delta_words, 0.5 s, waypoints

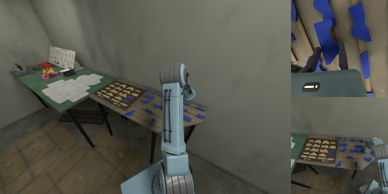R 213 562 605, -41 86 29, 58 0 81, 49. Head -26 38. Camera 620, 0 62 79, 100 0 0

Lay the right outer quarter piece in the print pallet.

R left 164 up 6 away 87 ccw 1 close 3
